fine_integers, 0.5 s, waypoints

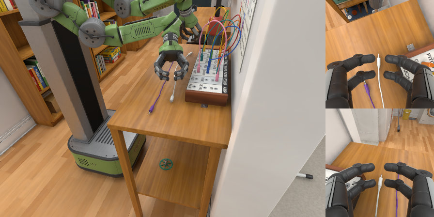R 537 -219 850, 22 -82 -53, -96 -27 0, 16, tips 19 -16 131, 18 16 131, -18 16 130, -18 -16 131. L 537 226 851, 16 39 -91, 93 -38 0, 16, tips 18 16 131, 18 -16 131, -18 -16 131, -18 16 131. Base. Camera 687 -801 1183, -25 75 -61, 96 28 -4
53725,-21940,84960,18579,-14069,10218,1614,1851,-1618,13063,1842,1596,13082,-1842,1639,13048,-1842,-1584,13059,53664,22645,85097,-23680,-15866,-5234,1633,1843,1642,13108,1842,-1591,13083,-1842,-1559,13072,-1842,1556,13061,0,0,0

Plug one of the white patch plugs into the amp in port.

53855,-22073,77611,18527,-14109,10280,1617,1821,-1624,13142,1842,1621,13112,-1842,1642,13066,-1842,-1623,13112,53663,22627,85099,-23680,-15871,-5234,1685,1843,1560,13050,1842,-1599,13096,-1842,-1551,13079,-1842,1631,13086,10,-8,-1
